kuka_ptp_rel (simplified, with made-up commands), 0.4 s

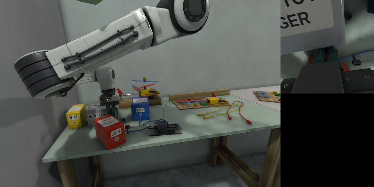R joints -66 71 105 111 -67 -84 -13, 698 40 65, 0 0 -100, -58 -82 0, 12. Torso joints 470. Base. Camera 117 359 369, 71 -65 -28, -69 -72 -6

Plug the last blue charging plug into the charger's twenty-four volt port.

PTP_REL {A1 0.60, A2 -1.31, A3 0.89, A4 -1.82, A5 1.35, A6 0.99, A7 0.57}
GRIP(0.0)
